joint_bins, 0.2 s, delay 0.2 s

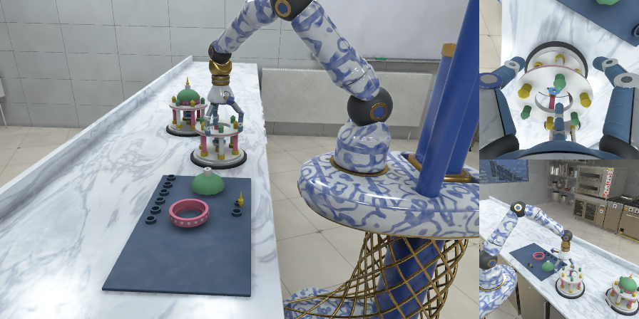R joints -7 38 -49 100 32 58 -47, 469 -223 144, -2 0 -100, 99 -12 -2, 115, tips 0 -65 147, 57 33 147, -56 33 147. Torso joints 581. Base. Camera 389 849 509, 1 -91 -41, -100 -2 2

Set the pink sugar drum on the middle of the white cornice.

110 120 120 130 123 134 141 206 128 128 128 128 128 128 128 128 128 128 128 128 128
